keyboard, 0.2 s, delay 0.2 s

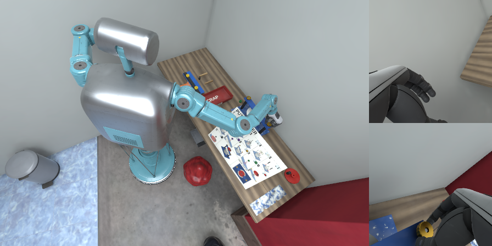R 629 947 506, 0 100 0, 81 0 -58, 13, tips 16 27 124, 16 65 125, 7 45 63. L -221 830 916, 0 100 3, 6 3 -100, 46, tips 16 -16 125, 22 -77 125, 4 -77 125. Base. Camera 1107, 7 88 46, 100 -8 0

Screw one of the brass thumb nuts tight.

R> x3 thumb -1 -15 4 index -2 14 4
